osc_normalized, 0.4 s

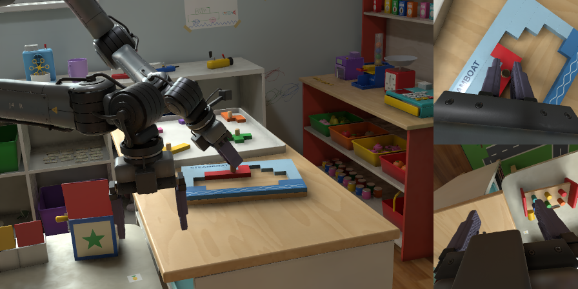R 590 -155 96, 1 4 -100, -83 -56 -3, 94. L 535 288 57, 34 45 -82, 80 -61 0, 21. Base. Camera 1104 -900 522, -43 85 -31, 90 44 -5

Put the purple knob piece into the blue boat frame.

[0.000, 0.000, 0.000, 0.000, 0.000, 0.000, -1.00, -0.090, 0.095, 0.182, 0.012, -0.018, 0.051, 0.24, 0.000, 0.000, 0.000]
